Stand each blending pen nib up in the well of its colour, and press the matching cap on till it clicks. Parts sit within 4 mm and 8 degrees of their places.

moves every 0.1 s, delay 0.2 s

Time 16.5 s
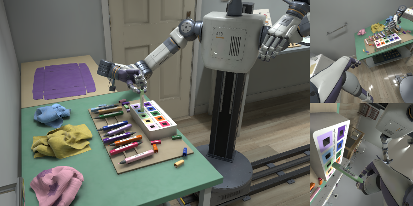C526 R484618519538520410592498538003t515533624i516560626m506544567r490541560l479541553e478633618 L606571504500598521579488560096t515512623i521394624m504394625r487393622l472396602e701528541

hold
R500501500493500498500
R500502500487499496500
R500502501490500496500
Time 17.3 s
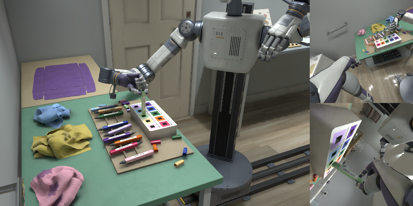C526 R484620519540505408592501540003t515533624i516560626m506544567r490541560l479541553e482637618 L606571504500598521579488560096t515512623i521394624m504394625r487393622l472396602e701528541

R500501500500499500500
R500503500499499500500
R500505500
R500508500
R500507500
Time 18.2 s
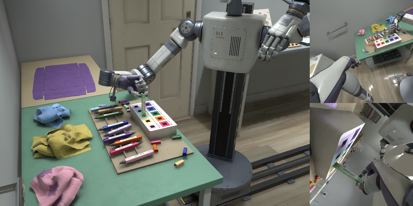C526 R484623519541504409591501541003t515533624i516560626m506544567r490541560l479541553e483638618 L606571504500598521579488560096t515512623i521394624m504394625r487393622l472396602e701528541

R500522500
R501524500
R500517500
R500509500
hold
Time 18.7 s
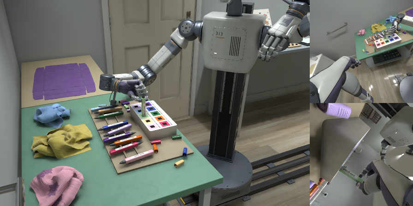C526 R485630519541504409591501541003t515533624i516560626m506544567r490541560l479541553e484639618 L606571504500598521579488560096t515512623i521394624m504394625r487393622l472396602e701528541

hold
R500500500
hold
Rt501504499i501496499
R500501500t501500500i500499500
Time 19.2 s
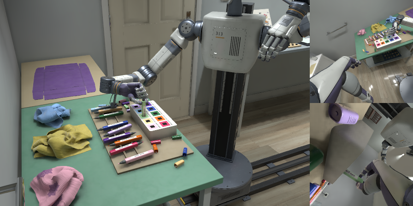C526 R485632519541504409591501541003t515533624i516560626m506544567r490541560l479541553e485640618 L606571504500598521579488560096t515512623i521394624m504394625r487393622l472396602e701528541

Rt500498500i500502500
Rt500496500i499504500
Rt500492500i499509500m500500502r500500502l500499501
Rt500494500i499507500l500499502
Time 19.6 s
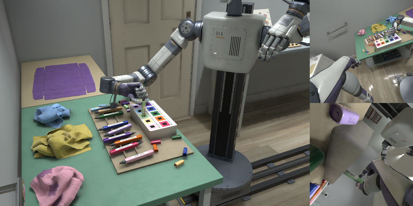C526 R485632519541504409591502541007t515531625i516562626m506544567r490541560l479541553e485640618 L606571504500598521579488560096t515512623i521394624m504394625r487393622l472396602e701528541

Rm500501504r500501503
Rr500500502l500500502
Rm500500502r500500502l500500502
Rm500500502r499500502
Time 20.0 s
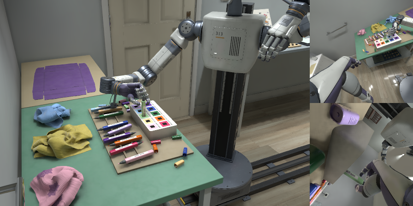C526 R485632519541504409591501541016t515525625i515569626m507544571r490542563l479540556e485640618 L606571504500598521579488560096t515512623i521394624m504394625r487393622l472396602e701528541

Rl500500502
R500499500m500500502r500500502
R500492500r500499501l500500502
R500481500e498497496
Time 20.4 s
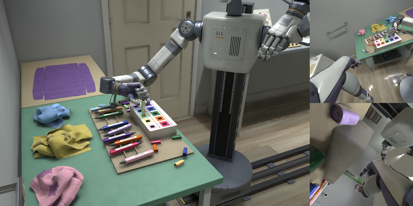C526 R485632519541504409591501541017t515525625i515569626m507544573r490541565l478540558e485640618 L606571504500598521579488560096t515512623i521394624m504394625r487393622l472396602e701528541

R498471499502501499500m500499501r500499501
R497468499505503498500l501499501
R494472498509505497500
R492482498512507496500
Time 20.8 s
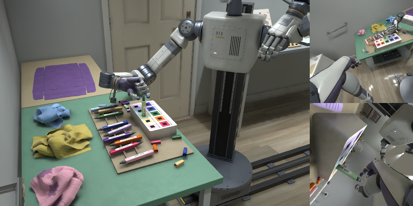C526 R484622519539506408592499539016t515525625i515569626m507543574r490540566l478540559e483637618 L606571504500598521579488560096t515512623i521394624m504394625r487393622l472396602e701528541

R490491497515510495500
R489496496516510494500
R489498496516510494500
R489500496515510495500
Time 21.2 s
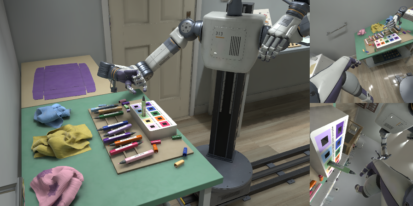C526 R480618517529523407596486526016t515525625i515569626m507543574r490540566l479539560e478633620 L606571504500598521579488560096t515512623i521394624m504394625r487393622l472396602e701528541

R489503495516511495500
R488506495516511494500
R489509495516511494500e495494501
R489510496516510495500
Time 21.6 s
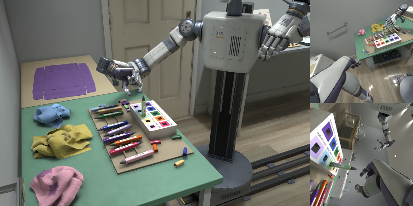C526 R475619515518542411596475507016t515525625i515569626m507543574r490540566l479539560e475629622 L606571504500598521579488560096t515512623i521394624m504394625r487393622l472396602e701528541

R489511495516510495500
R488510495516510495500
R488511495516510494500
R488510495516511494500
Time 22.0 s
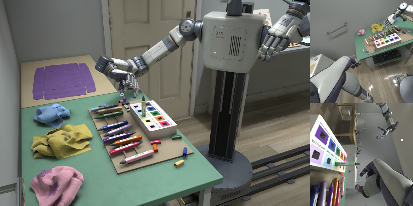C526 R470624514510560421594468487016t515525625i515569626m507543574r490540566l479539560e473626622 L606571504500598521579488560096t515512623i521394624m504394625r487393622l472396602e701528541

R489511494516511495500
R489510494516510495500
R488511494516510495500
R488511494517510495500
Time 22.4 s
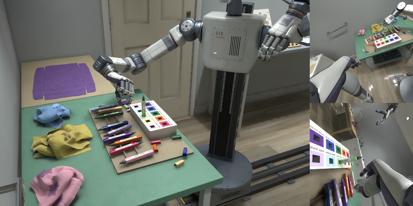C526 R465629512504577436588466465016t515525625i515569626m507543574r490540566l479539560e470622619 L606571504500598521579488560096t515512623i521394624m504394625r487393622l472396602e701528541

R488511494517510495500
R488511494516510494500
R488512494516511495500
R487512494516511495500
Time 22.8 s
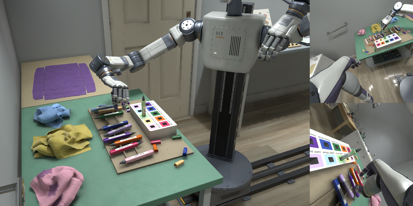C526 R460634510503589455579470446016t515525625i515569626m507543574r490540566l479539560e468617614 L606571504500598521579488560096t515512623i521394624m504394625r487393622l472396602e701528541

R487511494516510495500
R488512493516510494500
R488512493516510495500
R487512493516510495500
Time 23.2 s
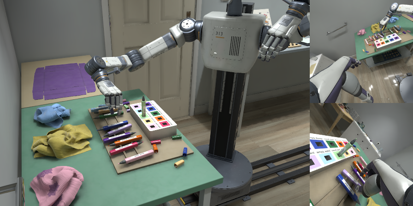C526 R454640509506597476567479429016t515525625i515569626m507543574r490540566l479539560e468613606 L606571504500598521579488560096t515512623i521394624m504394625r487393622l472396602e701528541

R487512494516510495500
R487513493516510495500
R489512494514509496500
R492511496511507497500
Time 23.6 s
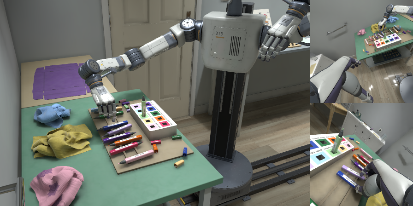C526 R449645507512599498555492417016t515525625i515569626m507543574r490540566l479539560e470607594 L606571504500598521579488560096t515512623i521394624m504394625r487393622l472396602e701528541

R495508498507505498500
hold
R499500500
hold
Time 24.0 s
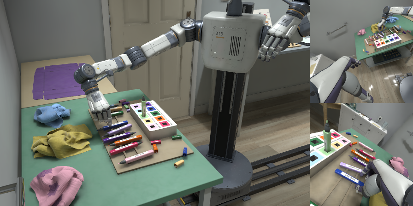C526 R447648506516598508548500412016t515525625i515569626m507543574r490540566l479539560e472604587 L606571504500598521579488560096t515512623i521394624m504394625r487393622l472396602e701528541

hold
R500508499t500506500i500493500
R499515500501500501500
R500517500i501492500
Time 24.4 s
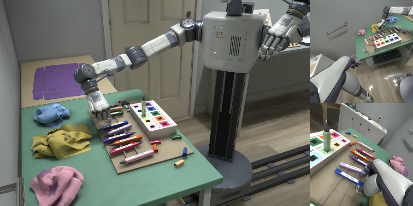C526 R447649506515599508548499412014t515526625i515568626m507543574r490540566l479539560e472604587 L606571504500598521579488560096t515512623i521394624m504394625r487393622l472396602e701528541

R500511500t500505500i501492500
R500506500t500505500
Rt500502500i500497499
Rt501504498i501493497r500500499l500500499
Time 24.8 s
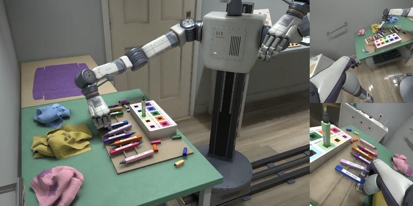C526 R447654506515599509548501412005t515532625i515560627m507543574r490540566l479539560e473605586 L606571504500598521579488560096t515512623i521394624m504394625r487393622l472396602e701528541

Rt501507497i502490496m500500497r500500497l500500497
Rl501500497
R500498500499499500500t501509498i501492498m500500497r500500497
R501491501498498500500t501508498m500500497r500500497l501501497
